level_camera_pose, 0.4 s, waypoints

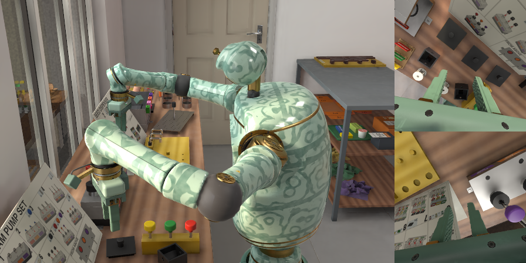R -288 613 1539, -2 100 -1, -22 -1 -98, 27. L -205 580 883, 0 100 0, -46 0 89, 47. Base. Camera 807, 0 37 93, 100 0 0
R428653635498600499478499402027 L449645471500600500454500589047 B500500500

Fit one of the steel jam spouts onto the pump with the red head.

R439665668496600499491499400027
